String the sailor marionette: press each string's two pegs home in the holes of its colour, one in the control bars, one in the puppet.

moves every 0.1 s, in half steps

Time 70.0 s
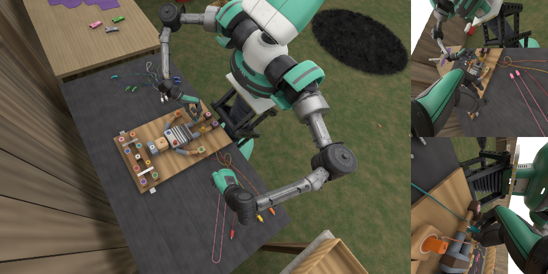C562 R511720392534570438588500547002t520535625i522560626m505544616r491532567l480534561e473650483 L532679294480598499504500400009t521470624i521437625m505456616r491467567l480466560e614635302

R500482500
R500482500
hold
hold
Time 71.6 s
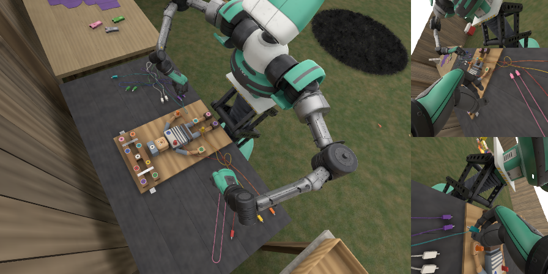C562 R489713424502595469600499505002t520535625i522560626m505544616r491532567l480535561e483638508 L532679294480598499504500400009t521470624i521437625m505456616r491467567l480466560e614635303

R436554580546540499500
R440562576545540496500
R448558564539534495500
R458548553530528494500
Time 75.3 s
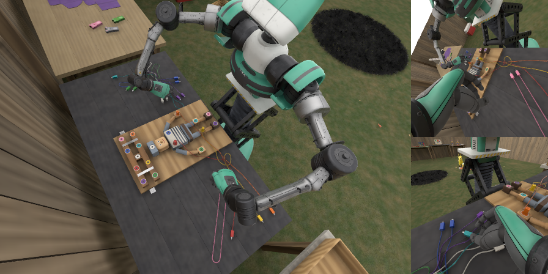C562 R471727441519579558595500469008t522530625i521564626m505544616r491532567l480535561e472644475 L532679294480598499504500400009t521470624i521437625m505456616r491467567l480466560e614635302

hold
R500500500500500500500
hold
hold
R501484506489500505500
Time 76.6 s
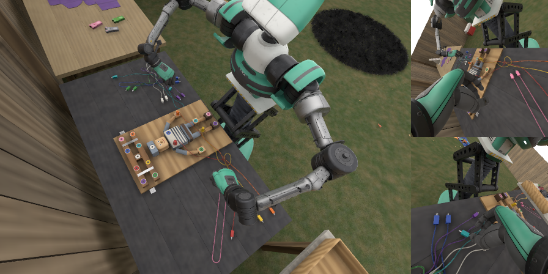C562 R472719446501600503593500463008t522530625i521564626m505544616r491532567l480535561e487639514 L532679294480598499504500400009t521470624i521437625m505456616r491467567l480466560e614635303

R502534511484502506500
R501520506
R501508503497500501500
R500500500
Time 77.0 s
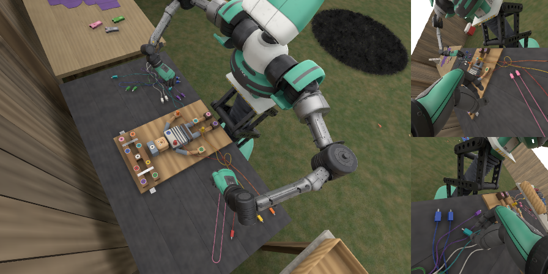C562 R472724447498600495593500463008t522530625i521564626m505544616r491532567l480535561e490640517 L532679294480598499504500400009t521470624i521437625m505456616r491467567l480466560e614635303

hold
hold
R499520494512498496500
R498540489523496491500
R497546491520496492500
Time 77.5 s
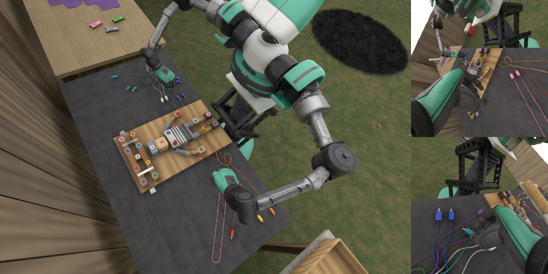C562 R472728447501600502593500464008t522530625i521564626m505544616r491532567l480535561e486640512 L532679294480598499504500400009t521470624i521437625m505456616r491467567l480466560e614635303

R498536496e478502468
R501522503
R501512503
R502506501
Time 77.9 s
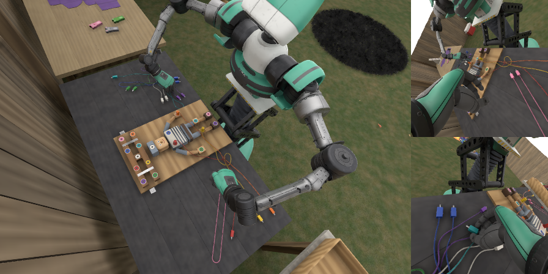C562 R472733447503600506594500465008t522530625i521564626m505544616r491532567l480535561e483641507 L532679294480598499504500400009t521470624i521437625m505456616r491467567l480466560e614635302

hold
hold
hold
hold
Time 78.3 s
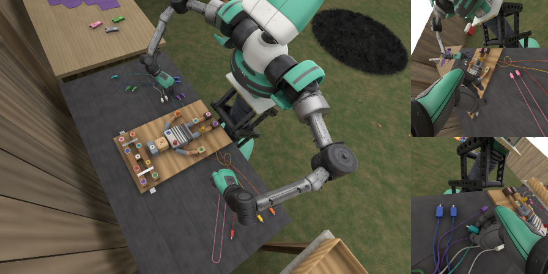C562 R472734447503600506594500465008t522530625i521564626m505544616r491532567l480535561e483641507 L532679294480598499504500400009t521470624i521437625m505456616r491467567l480466560e614635303

Rt500505500i501496500
hold
Ri500496500
Ri499496499
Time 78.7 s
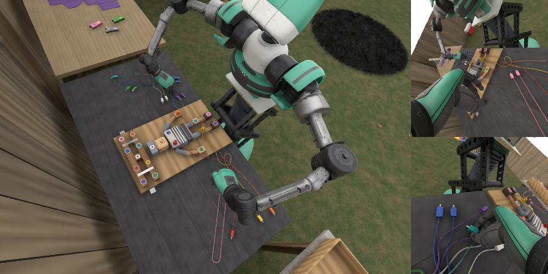C562 R472734447502600506594500465003t522534625i521560626m505544616r491532567l480535561e483641507 L532679294480598499504500400009t521470624i521437625m505456616r491467567l480466560e614635303

Rt499503499i499495499
Rt499505499i500495499
Rt500506499
Rt502507499i500494499
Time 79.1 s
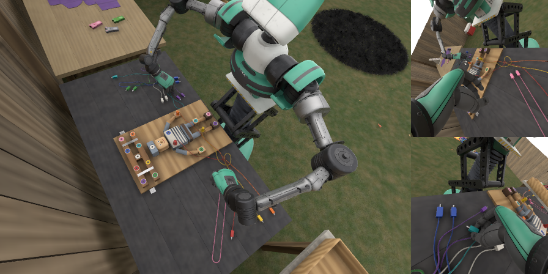C562 R472734447502600506594500465002t521535625i521559626m505544616r491532567l480535561e483641507 L532679294480598499504500400009t521470624i521437625m505456616r491467567l480466560e614635303

Rt502508498i500493498
Rt502508497i500492497
hold
hold
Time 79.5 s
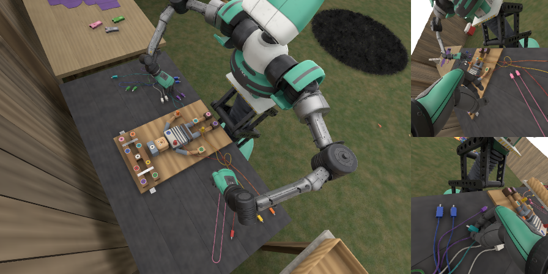C562 R472734447502600506594500465001t523535625i522559626m505544616r491532567l480535561e483641507 L532679294480598499504500400009t521470624i521437625m505456616r491467567l480466560e614635302

hold
R500486500
R500472500500498500500
R502466501500494500500
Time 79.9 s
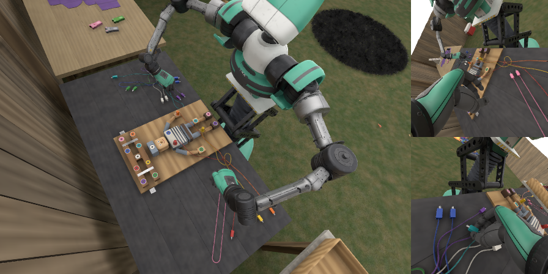C562 R472730447502600506594500466001t523535625i522559626m505544616r491532567l480535561e483640508 L532679294480598499504500400009t521470624i521437625m505456616r491467567l480466560e614635302

R503474502500492500500
R503492502500494500500
R502512501
R500524500
